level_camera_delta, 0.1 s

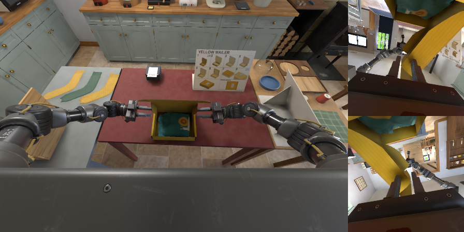R 140 618 376, -99 13 4, -4 0 -100, 30. L -137 617 383, 99 13 0, 1 -2 100, 29. Base. Head 0 60. Camera 825, 0 87 50, 100 0 0

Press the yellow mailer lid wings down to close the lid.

R498503500500500499501 L502503499500500501501 B500500500 E500500
